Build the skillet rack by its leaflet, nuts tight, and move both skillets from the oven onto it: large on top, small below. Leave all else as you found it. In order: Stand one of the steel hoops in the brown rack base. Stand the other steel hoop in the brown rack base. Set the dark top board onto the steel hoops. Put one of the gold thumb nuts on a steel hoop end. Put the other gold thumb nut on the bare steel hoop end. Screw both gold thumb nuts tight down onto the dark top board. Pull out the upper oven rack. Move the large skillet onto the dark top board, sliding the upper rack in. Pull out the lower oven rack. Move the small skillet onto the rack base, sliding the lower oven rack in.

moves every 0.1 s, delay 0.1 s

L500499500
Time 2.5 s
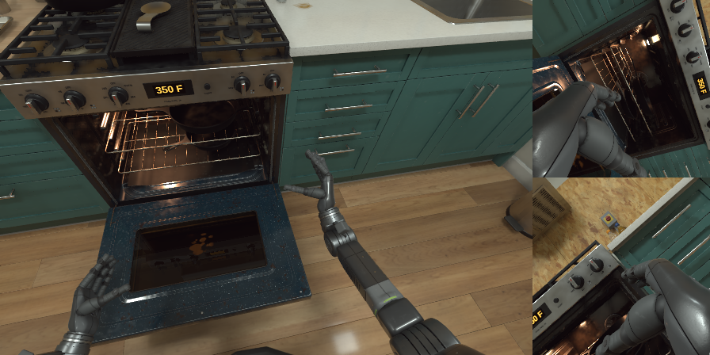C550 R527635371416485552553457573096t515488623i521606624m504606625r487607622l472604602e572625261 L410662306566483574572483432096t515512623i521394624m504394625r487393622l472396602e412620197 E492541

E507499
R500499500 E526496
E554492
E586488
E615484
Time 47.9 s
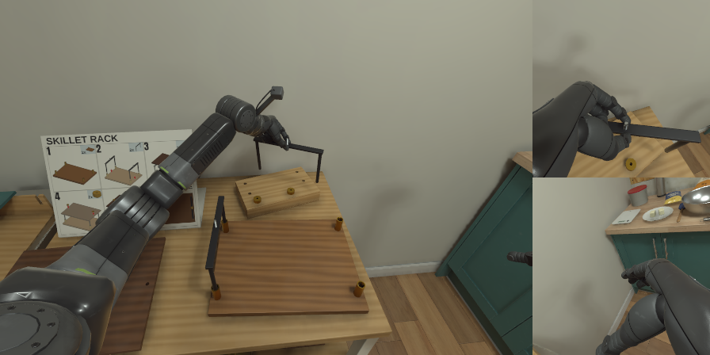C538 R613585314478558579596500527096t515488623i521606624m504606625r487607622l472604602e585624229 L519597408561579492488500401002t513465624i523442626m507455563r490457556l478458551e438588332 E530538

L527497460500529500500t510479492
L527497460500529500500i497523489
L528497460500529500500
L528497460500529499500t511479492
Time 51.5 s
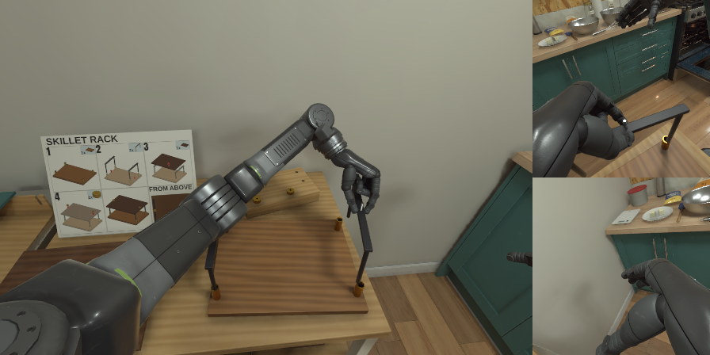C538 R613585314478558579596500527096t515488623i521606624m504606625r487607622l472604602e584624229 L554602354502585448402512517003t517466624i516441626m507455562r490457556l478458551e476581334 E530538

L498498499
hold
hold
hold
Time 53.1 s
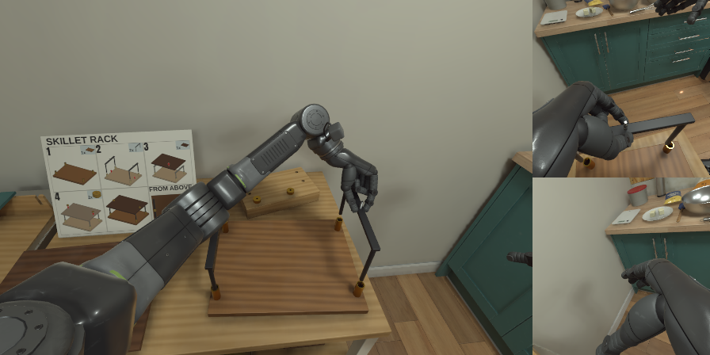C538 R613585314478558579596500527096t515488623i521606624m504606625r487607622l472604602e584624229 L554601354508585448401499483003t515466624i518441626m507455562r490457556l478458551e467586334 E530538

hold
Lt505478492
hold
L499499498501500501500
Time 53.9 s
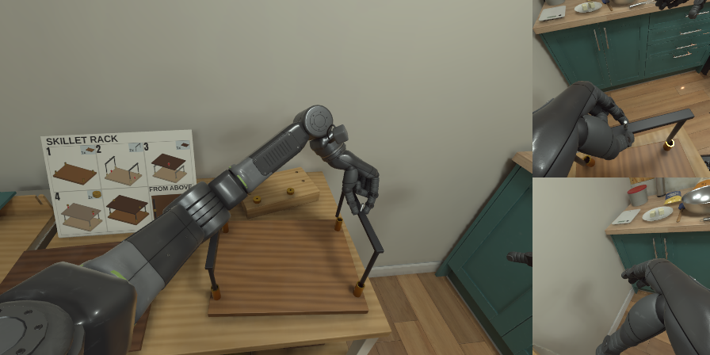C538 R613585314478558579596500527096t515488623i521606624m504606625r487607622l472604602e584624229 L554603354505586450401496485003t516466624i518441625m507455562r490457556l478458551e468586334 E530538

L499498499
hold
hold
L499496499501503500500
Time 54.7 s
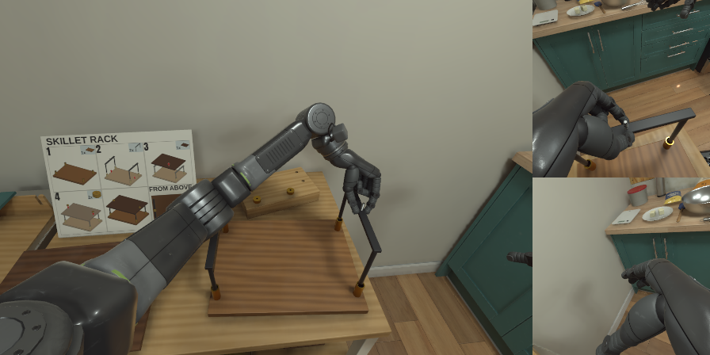C538 R613585314478558579596500527096t515488623i521606624m504606625r487607622l472604602e584624229 L554602354502587451400497490003t517466624i519441626m507455562r490457556l478458551e469585334 E530538

hold
hold
L499500499501500499500
L499501500502500498500
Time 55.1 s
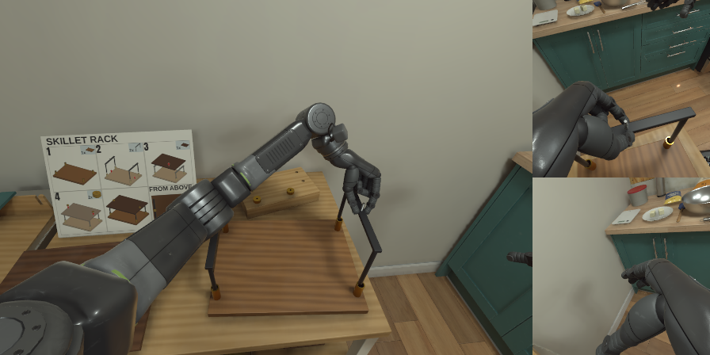C538 R613585314478558579596500527096t515488623i521606624m504606625r487607622l472604602e584624229 L554602354503587451400498490003t518466624i519441626m507455562r490457556l478458551e469585334 E530538

L499501500
hold
hold
hold
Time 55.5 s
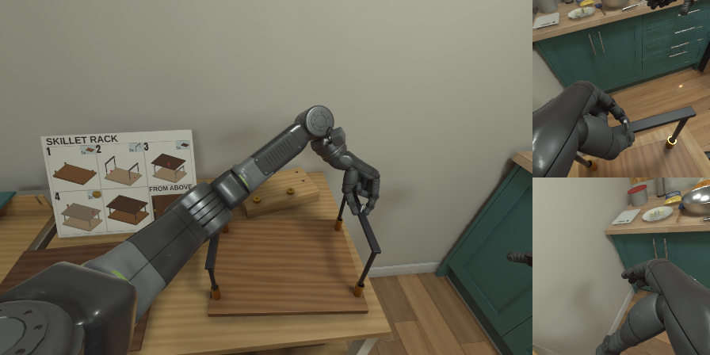C538 R613585314478558579596500527096t515488623i521606624m504606625r487607622l472604602e584624229 L554603354504588452400499490003t518466624i519441626m507455562r490457556l478458551e469586334 E530538

hold
L501497498
hold
hold
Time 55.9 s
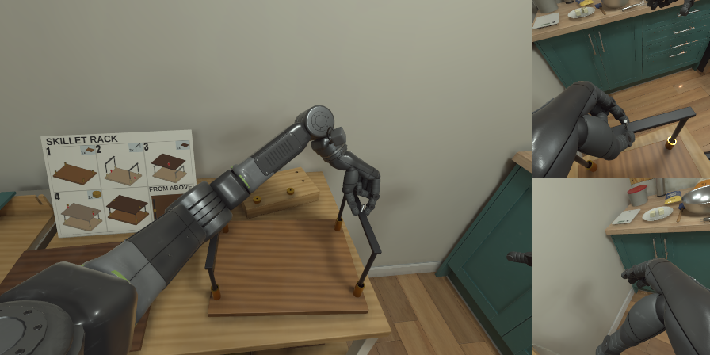C538 R613585314478558579596500527096t515488623i521606624m504606625r487607622l472604602e584624229 L555603354504588452400499490003t518466624i519441626m507455562r490457556l478458551e469586334 E530538

hold
L499498499500501500500
L498498499
hold
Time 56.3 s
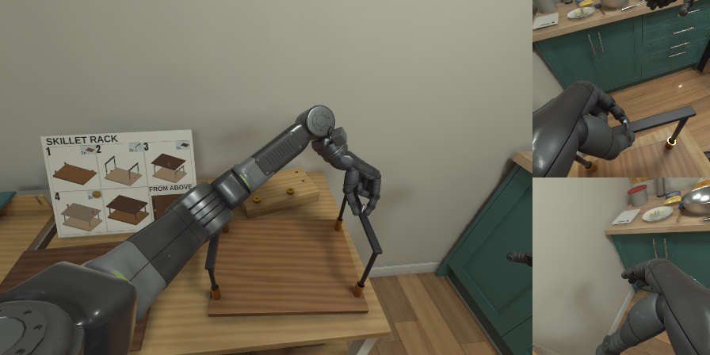C538 R613585314478558579596500527096t515488623i521606624m504606625r487607622l472604602e584624229 L554603354503588452400499491003t518466624i519441626m507455562r490457556l478458551e469586334 E530538

hold
hold
L500498499
Lt505478492i501522490
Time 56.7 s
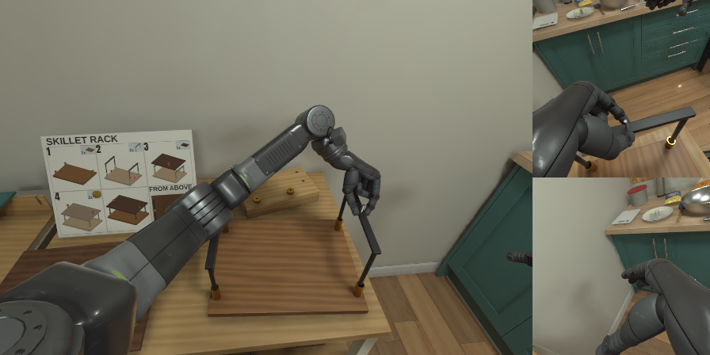C538 R613585314478558579596500527096t515488623i521606624m504606625r487607622l472604602e584624229 L554603354503588452400499491003t518466624i519441626m507455562r490457556l478458551e469586334 E530538

hold
hold
L500500499t504478491i504520491
L499502499t499478492
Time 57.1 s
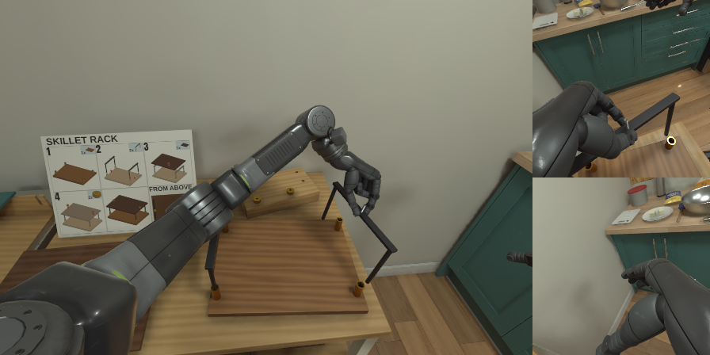C538 R613585314478558579596500527096t515488623i521606624m504606625r487607622l472604602e584624229 L555603354504588452400499491003t524466624i516442625m507455562r490457556l478458551e469586334 E530538

L499504499
L499503499t496479492i502522491
hold
hold
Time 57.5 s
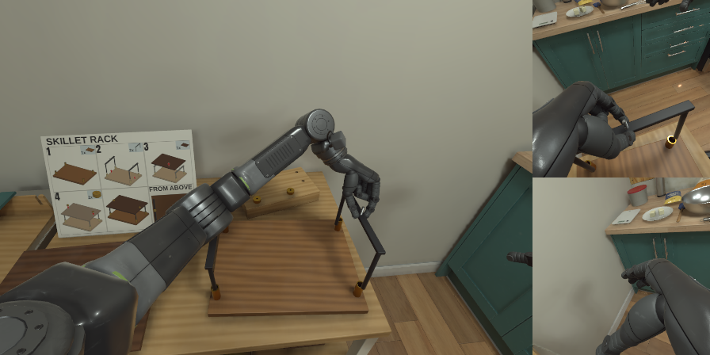C538 R613585314478558579596500527096t515488623i521606624m504606625r487607622l472604602e584624229 L554605354503588452400499491003t518466624i517441626m507455562r490457556l478458551e469587333 E530538

hold
L499493499
L499488499
L500484499
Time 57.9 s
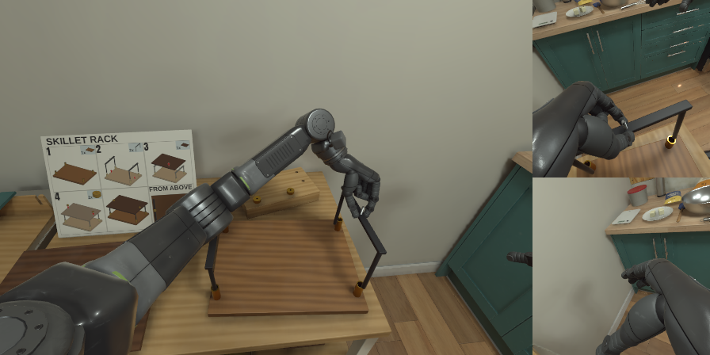C538 R613585314478558579596500527096t515488623i521606624m504606625r487607622l472604602e584624229 L554603353503588452400499491003t517466624i516441626m507455562r490457556l478458551e469586334 E530538

L499485499
L499490499
hold
hold
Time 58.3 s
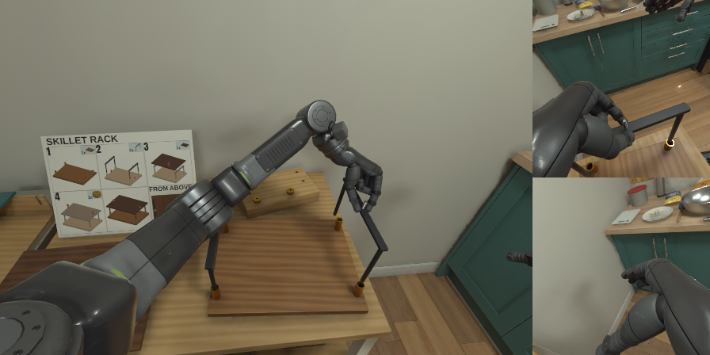C538 R613585314478558579596500527096t515488623i521606624m504606625r487607622l472604602e584624229 L554600353503588452400499491003t517466624i516441626m507455562r490457556l478458551e469584334 E530538

L499499500499503497500
L499501500499507495500
L498503500498507495500
L499503500499505497500
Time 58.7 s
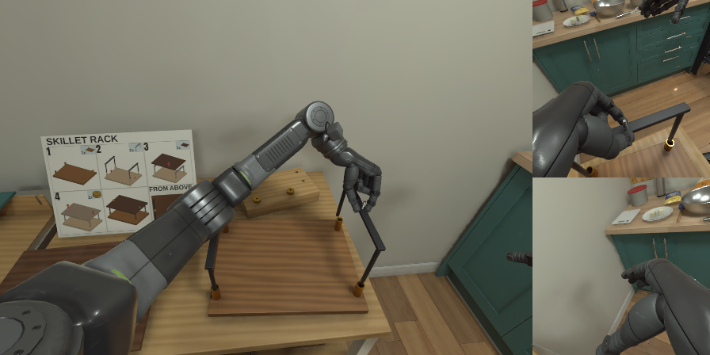C538 R613585314478558579596500527096t515488623i521606624m504606625r487607622l472604602e584624229 L554601354505587451400504498003t517466624i516441626m507455562r490457556l478458551e470585334 E530538

L499501500499503498500
hold
hold
L498500499
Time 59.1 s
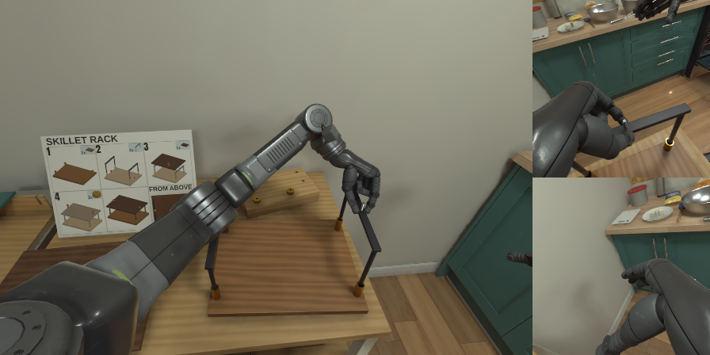C538 R613585314478558579596500527096t515488623i521606624m504606625r487607622l472604602e584624229 L554602354505586450400506501003t517466624i516441626m507455562r490457556l478458551e471585334 E530538

L498501499499500500500
L498501499t501480492i504523490
hold
hold
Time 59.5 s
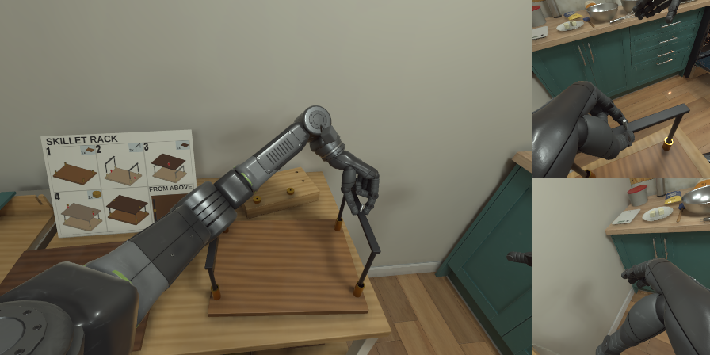C538 R613585314478558579596500527096t515488623i521606624m504606625r487607622l472604602e584624229 L554603354505586449400506501003t517466624i516441626m507455562r490457556l478458551e471585333 E530538

hold
L500498499499502500500
L500498499499503499500
L501497499499502499500
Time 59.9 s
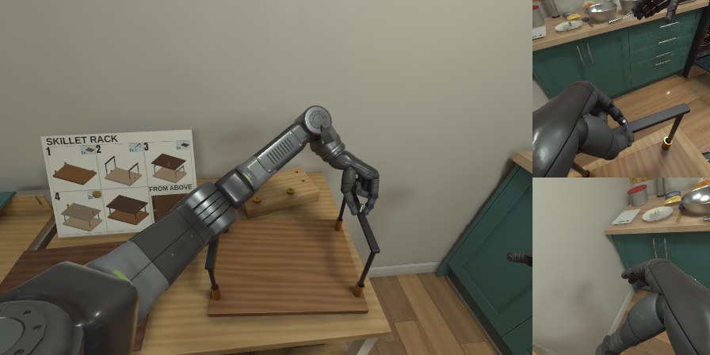C538 R613585314478558579596500527096t515488623i521606624m504606625r487607622l472604602e584624229 L554603354504585448400506503003t517466624i516441625m507455562r490457556l478458551e472585333 E530538

hold
hold
L499498499
hold
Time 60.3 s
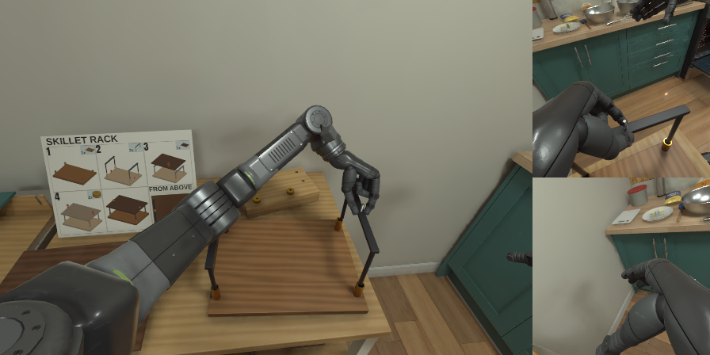C538 R613585314478558579596500527096t515488623i521606624m504606625r487607622l472604602e584624229 L554603354504585447400507503003t516466624i516441625m507455562r490457556l478458551e472585333 E530538

L499498500500499500500
L499498500499497501500t501479492
L498498499499497501500
hold
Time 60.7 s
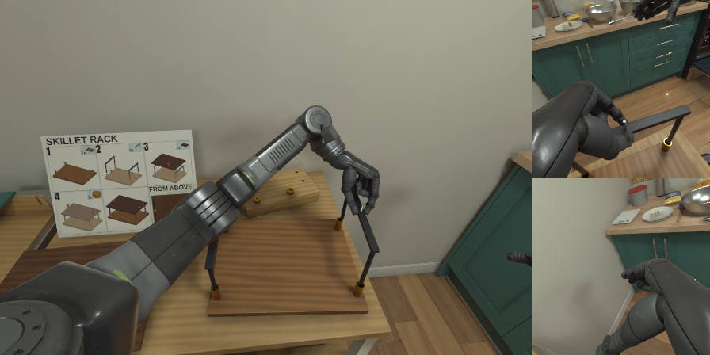C538 R613585314478558579596500527096t515488623i521606624m504606625r487607622l472604602e584624229 L554603354505584447400506500003t516466624i516441626m507455562r490457556l478458551e472585333 E530538

hold
hold
L500498500500497501500
L500498500500495502500
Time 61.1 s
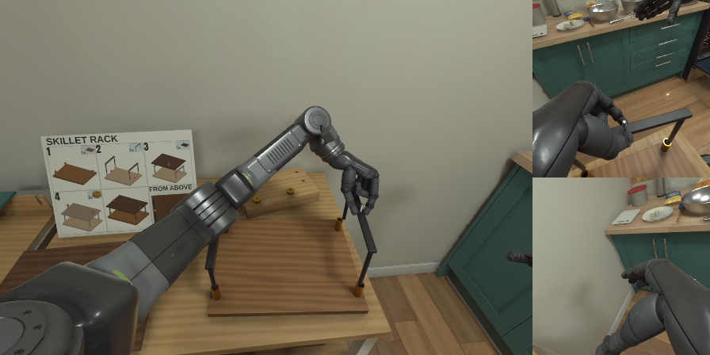C538 R613585314478558579596500527096t515488623i521606624m504606625r487607622l472604602e584624229 L554603354505584447400505498003t515466624i516441626m507455562r490457556l478458551e471585333 E530538

L499498499
L499497499501499501500
L499497499
hold
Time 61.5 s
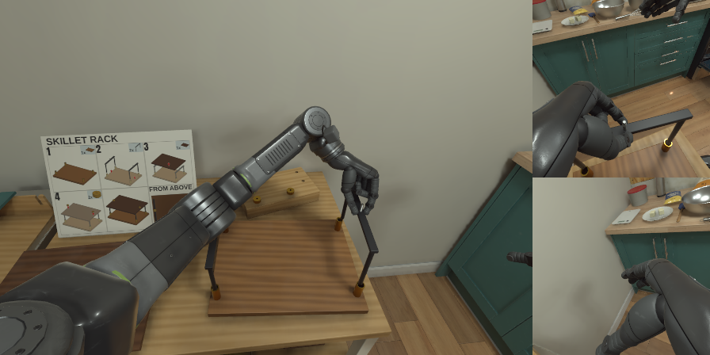C538 R613585314478558579596500527096t515488623i521606624m504606625r487607622l472604602e584624229 L554603354505585447400503496003t515466624i516441626m507455562r490457556l478458551e471586333 E530538

hold
L499496498499497501500
L499495498499495502500
L499495498500496501500
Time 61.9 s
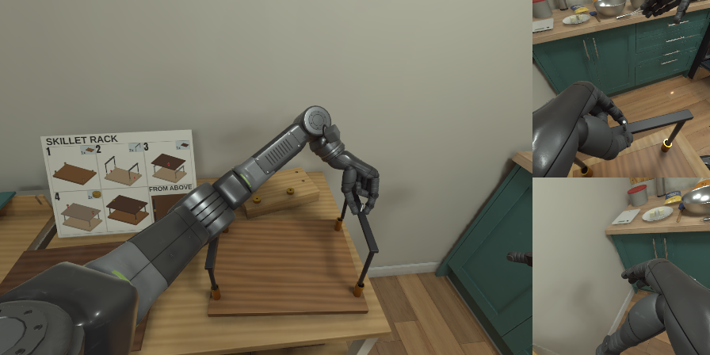C538 R613585314478558579596500527096t515488623i521606624m504606625r487607622l472604602e584624229 L554602353506585447400501491003t515466624i516441626m507455562r490457556l478458551e470586333 E530538

hold
hold
hold
L499499500500500501500
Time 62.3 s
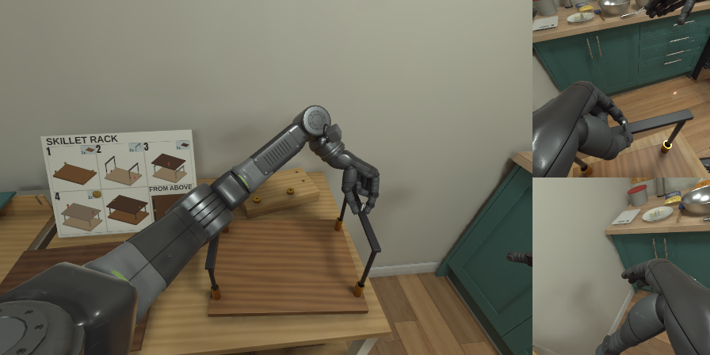C538 R613585314478558579596500527096t515488623i521606624m504606625r487607622l472604602e584624229 L554602353506585447400502491003t515466624i516441626m507455562r490457556l478458551e469586333 E530538

L499500500
L500500500501500501500
hold
hold
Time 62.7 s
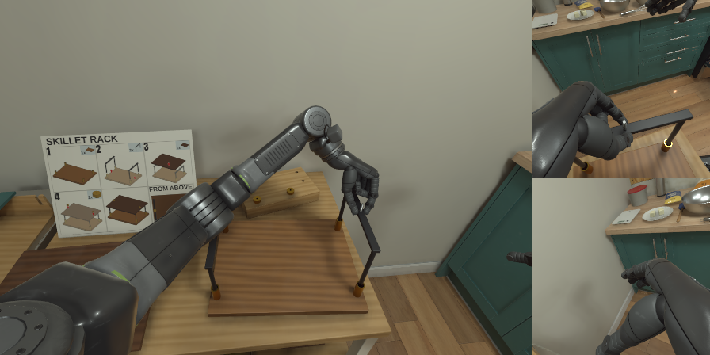C538 R613585314478558579596500527096t515488623i521606624m504606625r487607622l472604602e584624229 L554603354505585448400500491003t515466624i516441626m507455562r490457556l478458551e470586333 E530538

hold
L499499498
L499500498
L499501498
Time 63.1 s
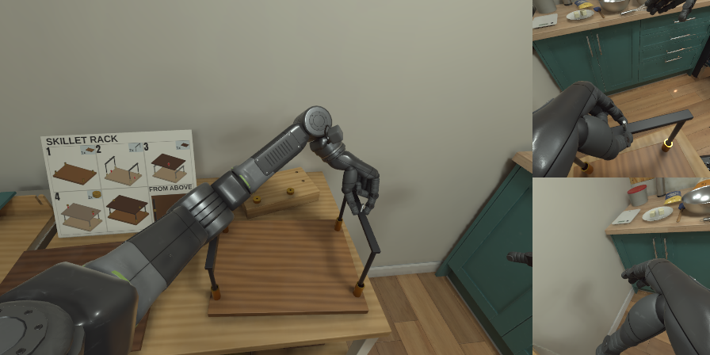C538 R613585314478558579596500527096t515488623i521606624m504606625r487607622l472604602e584624229 L554603353505585448400500491003t515466624i516441626m507455562r490457556l478458551e469586333 E530538

L499501499
L499502499
L499502500
hold
